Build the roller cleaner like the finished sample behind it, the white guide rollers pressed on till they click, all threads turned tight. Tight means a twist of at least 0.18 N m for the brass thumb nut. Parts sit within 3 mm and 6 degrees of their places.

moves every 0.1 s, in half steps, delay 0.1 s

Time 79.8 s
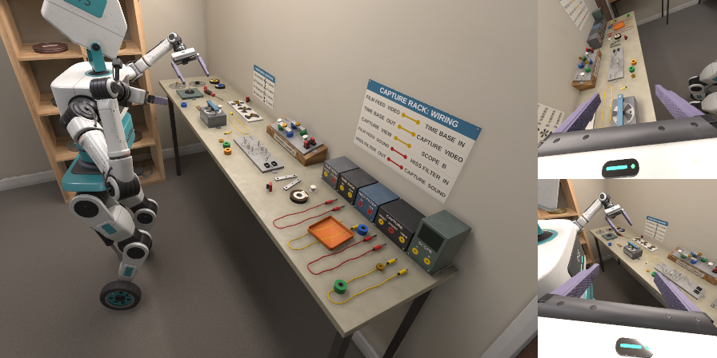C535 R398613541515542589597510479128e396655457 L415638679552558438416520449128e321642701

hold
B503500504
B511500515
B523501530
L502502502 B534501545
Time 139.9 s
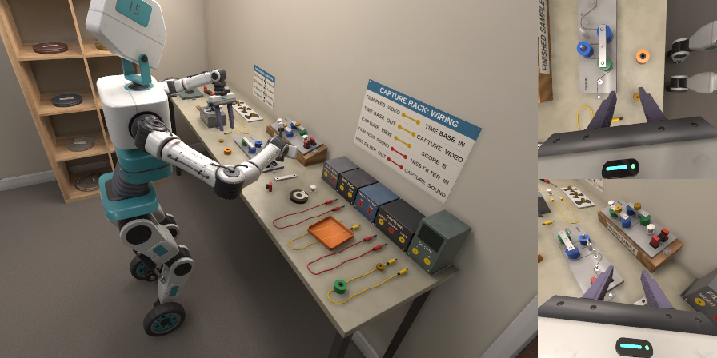C535 R538681558525559577595501469064e481637442 L461684622513598484418501443052e387644657

R562504405498538500500 L474522500523514515500e520474499
R557504402498538500500 L480518501518512511500e514478500
R553504398500538500500 L486512500511508508500e512484498
R550504395500538500500 L492506499507504505500e508490499
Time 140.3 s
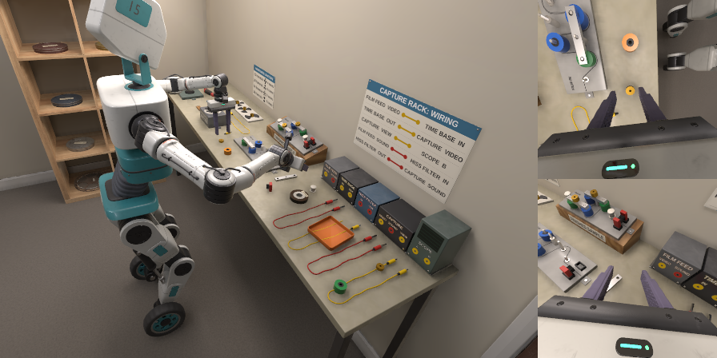C535 R553681534548560564580500440064e474633432 L455688622501600499412500452052e390640657

R546504393498538500500
R546504392498538500500
R546504392498538502500
R541504388500538502500
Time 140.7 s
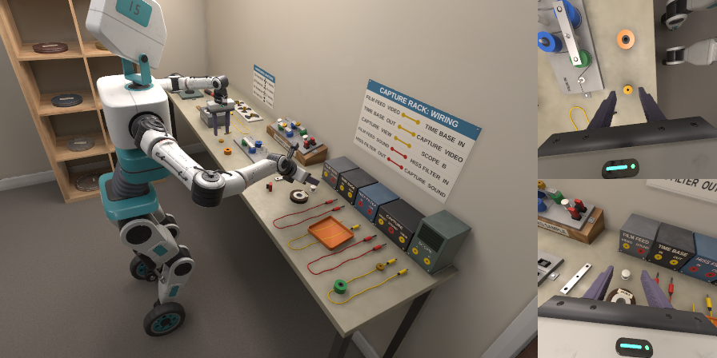C535 R563682511563561548560500420064e468630425 L455689622500600500412500453052e390639657

R537504387500538500500
R530504386498538500500
R527504386498538500500
R522504385500538500500
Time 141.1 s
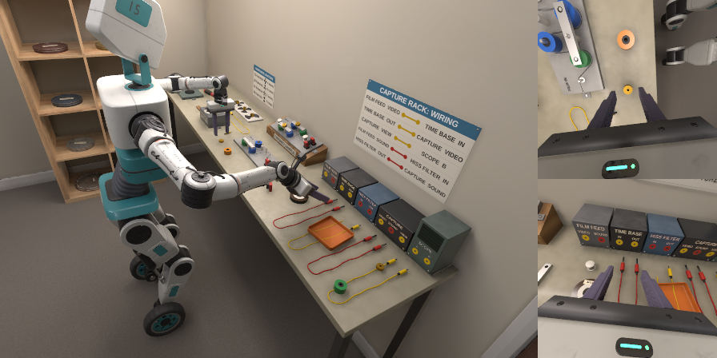C535 R569683489573561531539500408064e463628420 L455689622500600500412500453052e390639657

R518504384500538502500
R512504383500538502500
R506504384500538500500
R500504383498538500500
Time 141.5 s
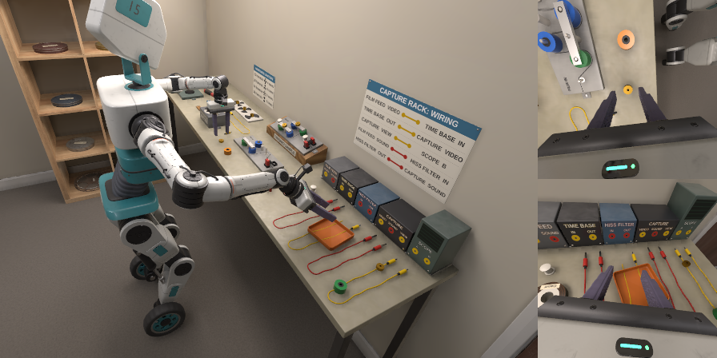C535 R573684464578561509511501401064e458625417 L455689622500600500412500452052e390639657

R497504381498538502500
R495504381500538502500
R496504383500536500500
R494504384500536500500
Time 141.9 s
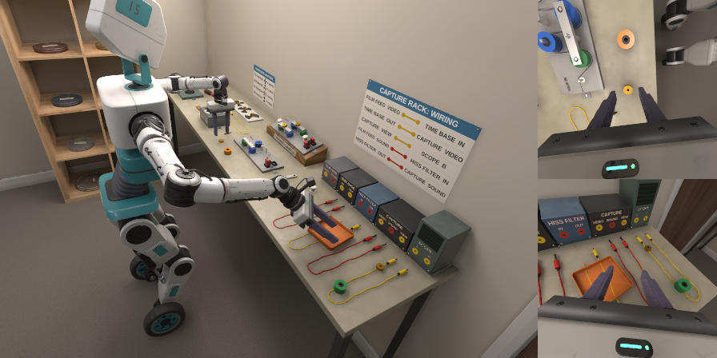C535 R572685438577562487483501401064e455622415 L455689622500600500412500452052e390639657

R492504384500538502500
R492504388498536502500
R492504396498532502500
R493504420500526500500
